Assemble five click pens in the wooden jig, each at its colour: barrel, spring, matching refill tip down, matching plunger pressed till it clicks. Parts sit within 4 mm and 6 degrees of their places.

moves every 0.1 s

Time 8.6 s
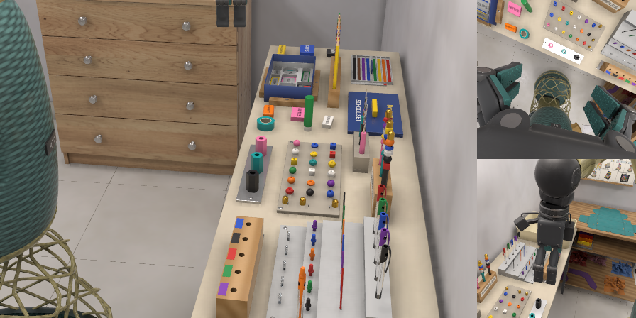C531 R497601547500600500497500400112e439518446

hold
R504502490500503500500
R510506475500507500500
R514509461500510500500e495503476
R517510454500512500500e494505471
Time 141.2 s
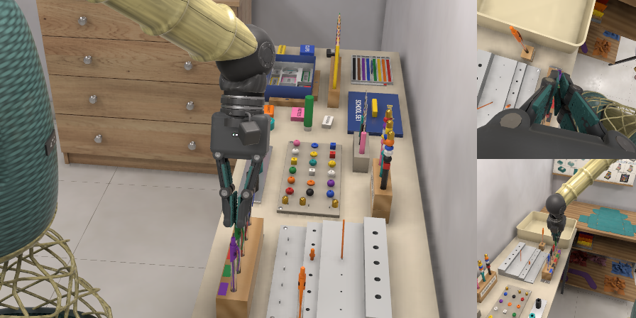C531 R499642446494591458401500515005e422522412

hold
hold
hold
hold
R500504501e503503498
R500508501500500500513e506504498
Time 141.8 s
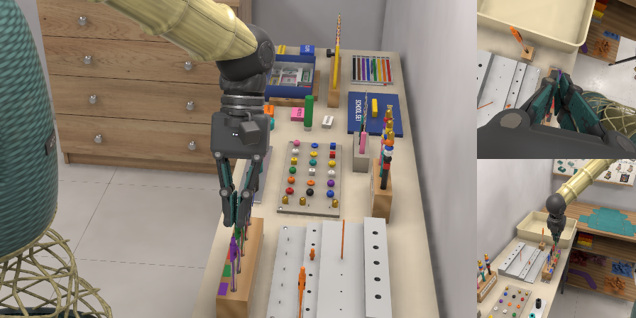C531 R499642446494591458401500515005e422522412

R500507500
hold
hold
R500496500
R500481500
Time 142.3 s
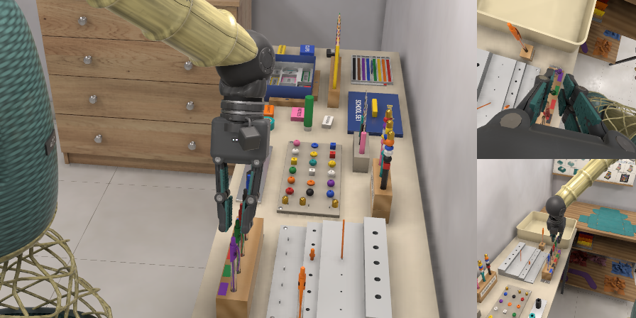C531 R499644446494591458401500515019e423522412

R499464501500500500540e480493498
R499453501500500500540e475492497
R500451500500500500540e475492498
R500457501500500500540e480493500
R500466501499500500540e486495501
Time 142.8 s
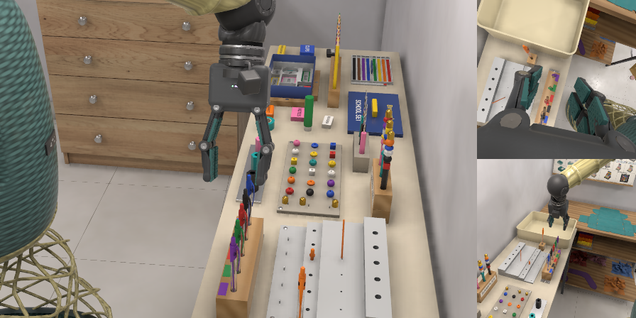C531 R499624446494591459401500514059e411518410

R500482500499500501540e493497502
R501495500500500501535
hold
hold
hold
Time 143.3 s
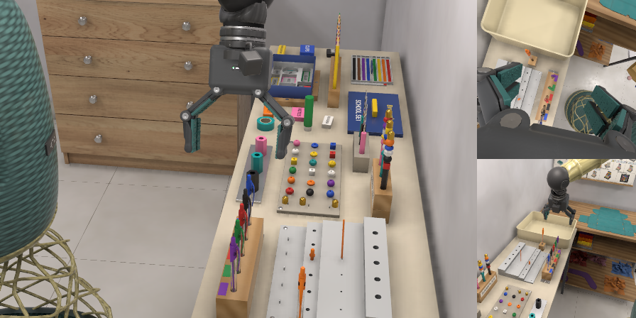C531 R499617446494591458401500514112e409517411

hold
hold
hold
hold
hold
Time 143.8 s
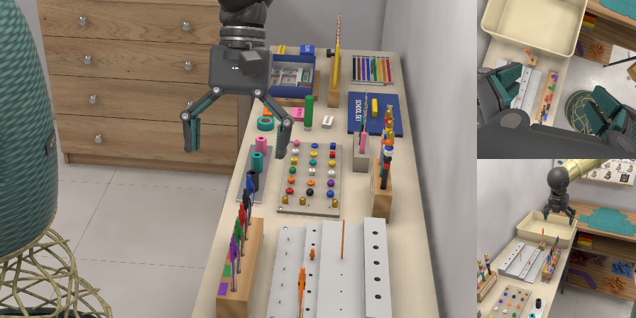C531 R499617446494591458401500514112e409517411

done
